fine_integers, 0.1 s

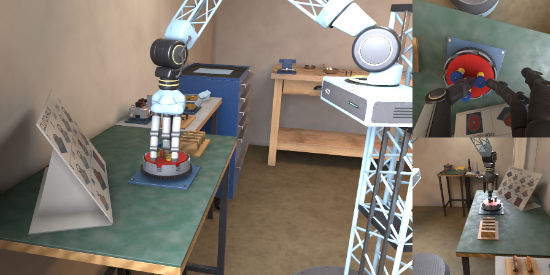R 695 43 966, 0 0 -100, 10 99 0, 25, tips 0 -27 176, 30 94 176, 0 21 177, -30 94 176. Base. Camera 665 1191 1353, -7 -95 -30, -100 6 3
69486,4255,96558,1589,31351,-58,2455,0,-2723,17628,3034,9388,17603,0,2062,17719,-3034,9428,17615,0,0,0

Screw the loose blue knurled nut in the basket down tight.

69432,4258,96517,-4938,31000,-51,2812,0,-2744,17616,3034,9789,17403,0,2339,17716,-3034,9828,17415,0,0,1
